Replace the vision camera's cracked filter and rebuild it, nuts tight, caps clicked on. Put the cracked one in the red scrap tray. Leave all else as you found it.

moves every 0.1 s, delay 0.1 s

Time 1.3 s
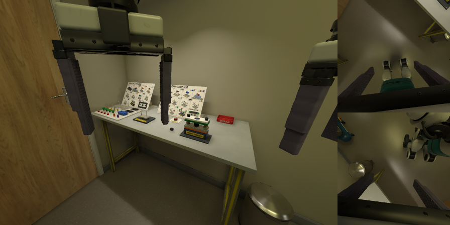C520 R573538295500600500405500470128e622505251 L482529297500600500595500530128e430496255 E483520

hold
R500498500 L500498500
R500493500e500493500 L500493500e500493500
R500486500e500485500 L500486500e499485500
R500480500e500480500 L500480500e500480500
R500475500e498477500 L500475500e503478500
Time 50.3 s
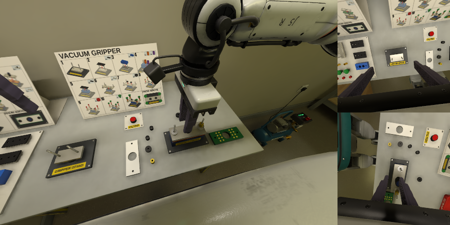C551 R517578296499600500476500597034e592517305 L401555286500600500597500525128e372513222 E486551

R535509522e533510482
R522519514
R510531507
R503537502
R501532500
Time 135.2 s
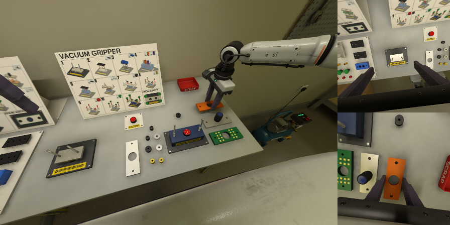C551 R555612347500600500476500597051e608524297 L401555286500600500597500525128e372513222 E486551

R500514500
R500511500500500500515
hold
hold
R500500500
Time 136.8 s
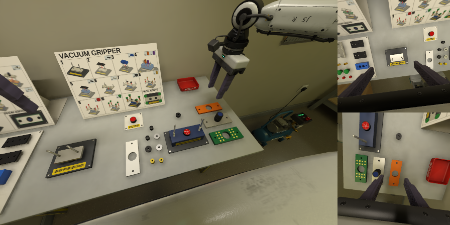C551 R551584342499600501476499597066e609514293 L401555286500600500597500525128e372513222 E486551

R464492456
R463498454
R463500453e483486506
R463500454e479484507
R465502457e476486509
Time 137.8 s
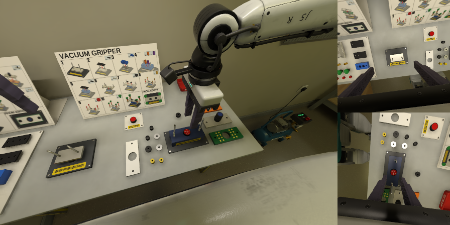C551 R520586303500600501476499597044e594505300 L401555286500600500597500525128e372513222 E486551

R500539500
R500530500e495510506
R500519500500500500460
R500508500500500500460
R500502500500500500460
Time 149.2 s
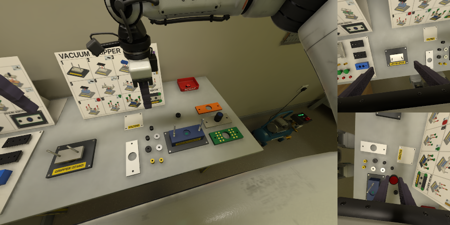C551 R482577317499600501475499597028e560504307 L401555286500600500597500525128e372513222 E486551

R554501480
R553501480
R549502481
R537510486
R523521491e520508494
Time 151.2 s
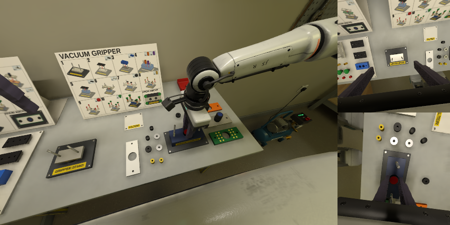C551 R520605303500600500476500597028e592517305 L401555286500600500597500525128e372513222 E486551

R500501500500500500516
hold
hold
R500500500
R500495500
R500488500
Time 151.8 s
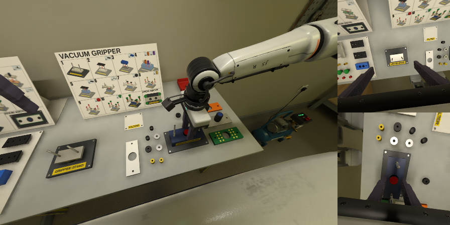C551 R520605303500600500476500597044e592517305 L401555286500600500597500525128e372513222 E486551

R500478500
R500467500
R499461500
R500460500
R503465503500500500522e506484490
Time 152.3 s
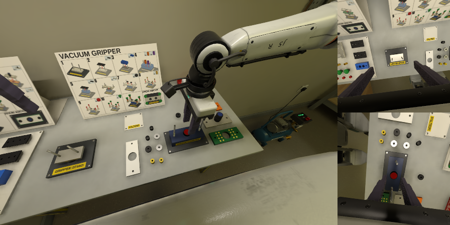C551 R520591303500600500476500597044e594512302 L401555286500600500597500525128e372513222 E486551

R507473509
R515483519
R524493531
R531500539
R534501542
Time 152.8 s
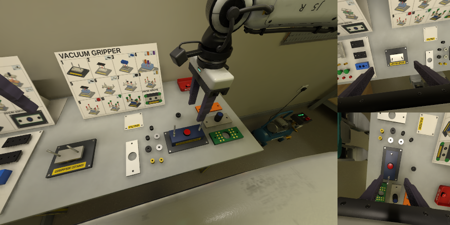C551 R527578311499600500475500597066e601509298 L401555286500600500597500525128e372513222 E486551

R535500543
R535501543e511506494
R534506543
R532513541
R527525535
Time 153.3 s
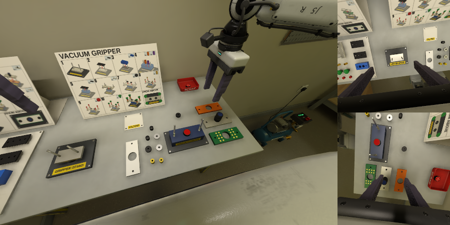C551 R546579335499600499476500597066e609515294 L401555286500600500597500525128e372513222 E486551

R520538526501501499500
R512548516
R505552508
R501545502e499511503
R500531500e499507502
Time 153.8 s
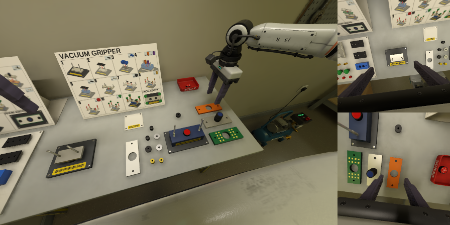C551 R555601347500600499476501597066e610524296 L401555286500600500597500525128e372513222 E486551

R499517500
hold
R500501500
R500500500
hold
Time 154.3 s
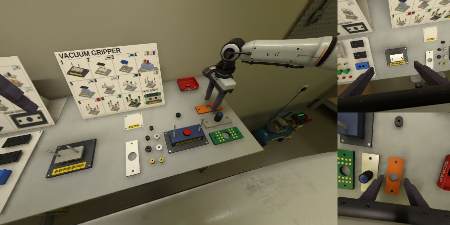C551 R555610347500600500476500597066e609526297 L401555286500600500597500525128e372513222 E486551

R500504500
R500511500
R500516500
R500517500
R500513500
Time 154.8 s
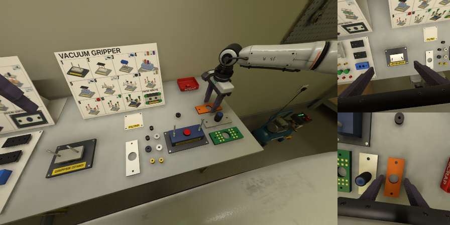C551 R555615347500600500476500597066e609528297 L401555286500600500597500525128e372513222 E486551

hold
hold
R500500500500500500460
R500500500500500500460
R500500500500500500460
R500500499500500500460
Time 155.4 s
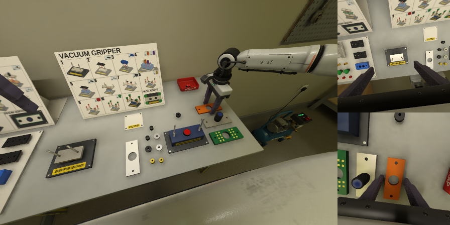C551 R555617347500600500476500597058e608529298 L401555286500600500597500525128e372513222 E486551

R500500500500500500490
R500500500500500500490
R500500500500500500490
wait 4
R500491500
R500480500
R500464500
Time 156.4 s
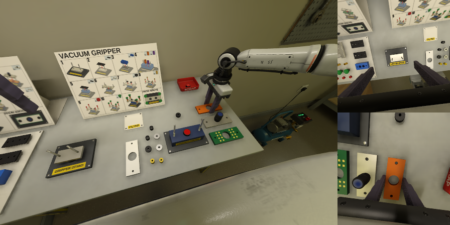C551 R555616347500600500476500597051e609529298 L401555286500600500597500525128e372513222 E486551

R500452500
R498446498e501479495
R495447493e499479496
R487453484e499483496
R479461474e497484497
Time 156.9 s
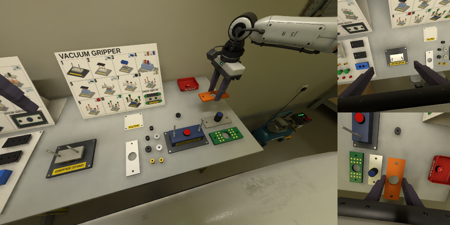C551 R554591346500600501476499597051e610520295 L401555286500600500597500525128e372513222 E486551

R472474465e495486499
R467487460e493489502
R466496457e491491504
R465499456e488491506
R464500456e484490508
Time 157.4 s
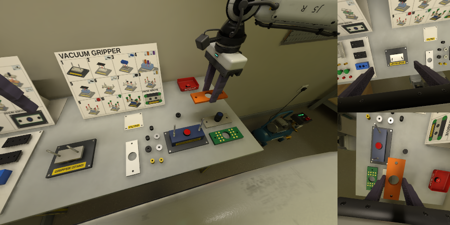C551 R539578326501600501476499597051e607513295 L401555286500600500597500525128e372513222 E486551

R465501458499499501500e480488509
R469503463
R475506470499500501500
R484511481
R493514491
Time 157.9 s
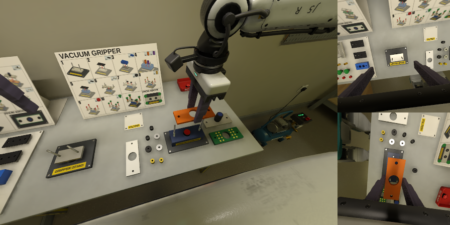C551 R522579305501600501476499597051e596507299 L401555286500600500597500525128e372513222 E486551

R498509497
R500503500
hold
hold
R500504500
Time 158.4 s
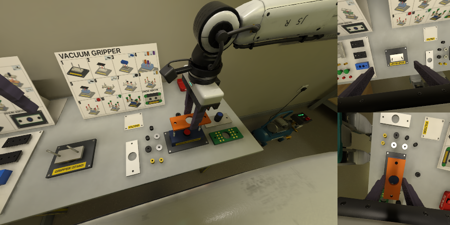C551 R520583303500600500476500597051e595508301 L401555286500600500597500525128e372513222 E486551

R500509500
R500519500
R500528501
R500533500e496511506
R500535500e495511506
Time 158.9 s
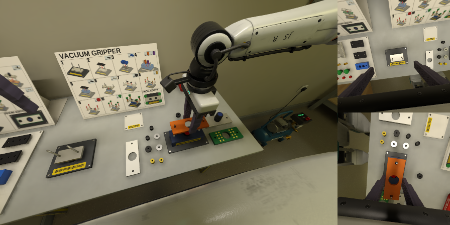C551 R520591303500600500476500597051e594512303 L401555286500600500597500525128e372513222 E486551

R499529500
R500520500
R500510500
hold
hold
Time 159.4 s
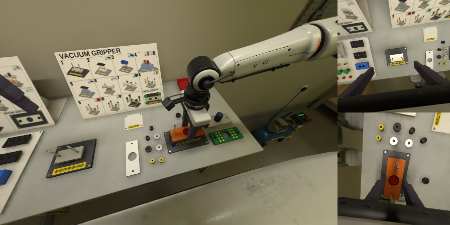C551 R520605303500600500476500597051e592517305 L401555286500600500597500525128e372513222 E486551

hold
R500500500500500500515
hold
hold
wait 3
R500496500
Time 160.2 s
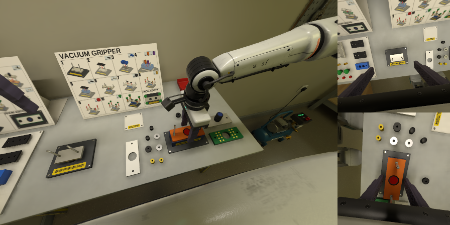C551 R520605303500600500476500597066e592517305 L401555286500600500597500525128e372513222 E486551

R500489500
R500478499
R500467500
R500461500
R500460500
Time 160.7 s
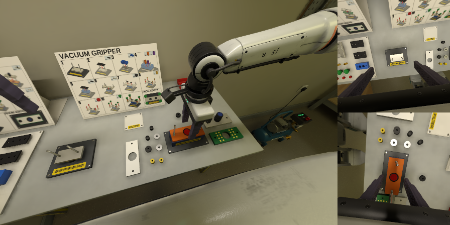C551 R520595303500600501476499597066e594513303 L401555286500600500597500525128e372513222 E486551

R504465502499500500504e506485490
R511473507
R524483514
R539493523
R549500528
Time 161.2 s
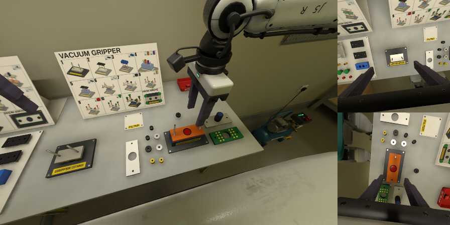C551 R526578306500600500476500597070e601508297 L401555286500600500597500525128e372513222 E486551

R552502529e535517477
R551507529e530517478
R548516528e525520481
R540531523e518519486
R527545516
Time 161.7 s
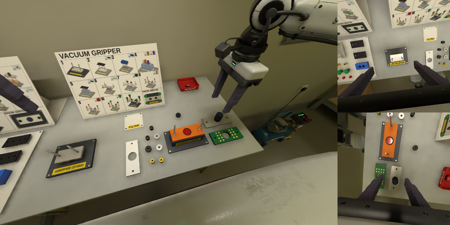C551 R553581322499600499476500597070e619519286 L401555286500600500597500525128e372513222 E486551

R515545509
R506535504
R501521501
hold
R500501500
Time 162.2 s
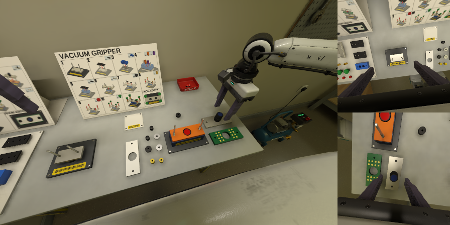C551 R561601326500600499476501597070e622526284 L401555286500600500597500525128e372513222 E486551

R500500500
hold
R500505500
R500515500
R500523500
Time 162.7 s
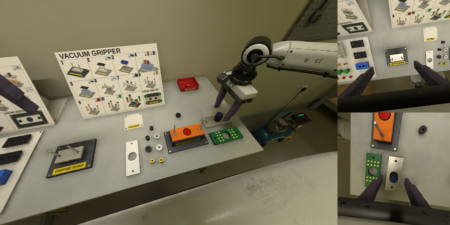C551 R561603326500600500476500597070e622527284 L401555286500600500597500525128e372513222 E486551

R500527500
R500526500
R500523500
R500516500e497501503
R500507500
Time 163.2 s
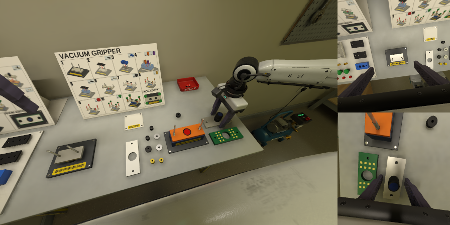C551 R561617326500600499476501597070e621530286 L401555286500600500597500525128e372513222 E486551

hold
hold
R500500500500500500460
R500500500500500500460
R500500500500500500460
hold
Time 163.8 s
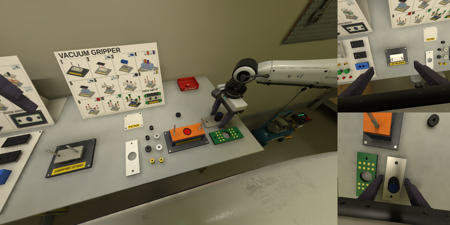C551 R561617326500600500476500597070e621529286 L401554286500600500597500525128e372513222 E486551

R500500500500500500460
R500500500500500500490
R500500500500500500490
R500500500500500500490
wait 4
R500491500
R500479500
R499462500
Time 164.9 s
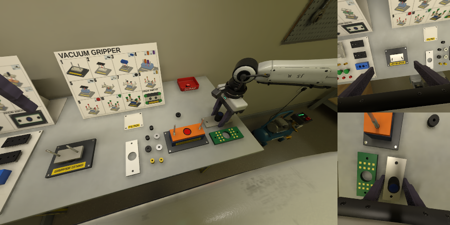C551 R561616326500600500476500597056e621529286 L401555286500600500597500525128e372513222 E486551

R499448500
R496442498
R491444495e497481500
R480452489e491478506
R468461482
